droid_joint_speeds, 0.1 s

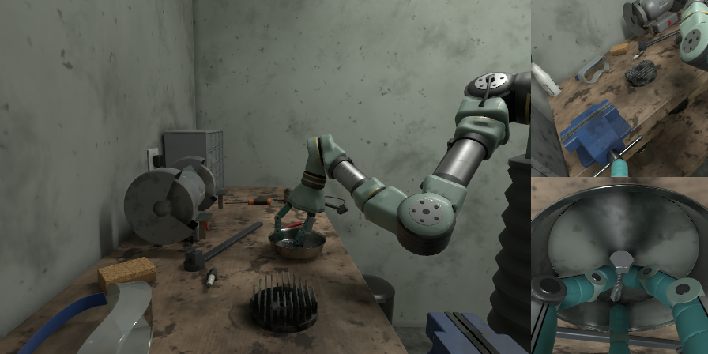R joints 48 -1 74 117 85 137 25, 341 -538 914, 16 -20 -97, 98 15 13, 22, tips 0 -11 146, 9 6 147, -31 18 147. L joints 21 25 -6 137 -120 80 -124, 408 50 1155, 32 -94 -12, -94 -33 12, 142, tips 0 82 147, 71 -41 147, -71 -41 147. Torso joints 441. Camera 909 -22 1209, -66 -73 -17, -75 67 1

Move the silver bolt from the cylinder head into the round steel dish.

[0.00, 0.00, 0.00, 0.00, 0.00, 0.00, 0.00, 0.95, 0.000, 0.000, 0.000, 0.000, 0.000, 0.000, 0.000, 0.000, 0.000, 0.00, 0.00, 0.00, 0.00, 0.00, 0.00, 0.00, 0.00, 0.000, 0.000, 0.000, 0.000, 0.000, 0.000, 0.000, 0.000, 0.000, 0.000]
